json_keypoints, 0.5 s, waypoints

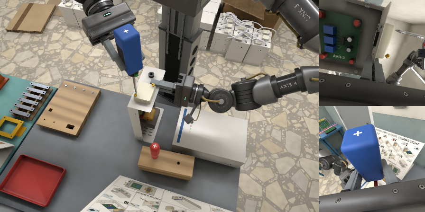R 467 182 432, 30 83 -48, 94 -34 0, 42. L 389 189 259, 30 -95 0, 0 0 100, 3. Base. Camera 708 425 794, -42 -28 -86, -56 83 0
{"right": {"points": [431.0, 82.3, 489.3, 438.0, 192.1, 432.1, 496.0, 171.0, 432.2]}, "left": {"points": [352.7, 303.5, 258.5, 389.3, 189.2, 269.9, 389.3, 189.3, 247.1]}, "base": [0.0, 0.0, 0.000]}

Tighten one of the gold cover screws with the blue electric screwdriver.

{"right": {"points": [432.3, 79.7, 475.5, 444.0, 187.9, 418.7, 492.7, 170.2, 418.6]}, "left": {"points": [352.2, 303.8, 260.1, 388.9, 189.5, 270.2, 388.9, 189.5, 250.2]}}
